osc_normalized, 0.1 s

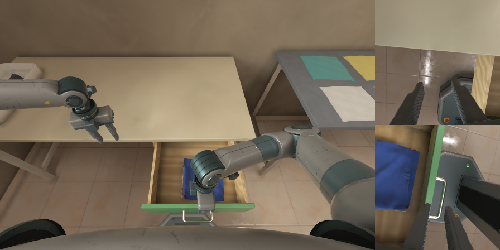R 230 -52 837, -19 -1 -98, -98 -4 19, 27. L 470 330 910, 0 0 -100, 24 -97 0, 51. Base. Head 0 55. Camera 127 2 1500, 57 0 -82, 0 -100 0

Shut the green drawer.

[-0.057, 0.013, -0.092, -0.007, -0.032, 0.008, 0.58, 0.000, 0.000, 0.000, 0.000, 0.000, 0.000, 0.20, 0.000, 0.000, 0.000, 0.000, 0.000]
